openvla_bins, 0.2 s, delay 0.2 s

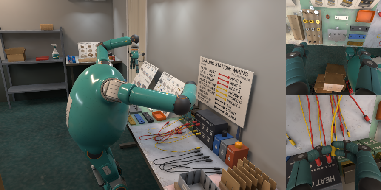R 272 154 1382, -3 86 50, -20 -50 84, 3, tips 0 -12 129, 12 7 131, -12 10 130. L -64 -205 1725, -1 94 34, 31 32 -89, 126, tips 0 75 145, 12 -74 147, -12 -74 147. Base. Camera 733, 1 -94 -34

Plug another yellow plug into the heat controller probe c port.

140 138 104 139 123 128 0 128 128 128 128 128 128 128 128 128 128 128 128 128 128 128 255 128 128 128 128 128 128 128 128 128 128 128 128
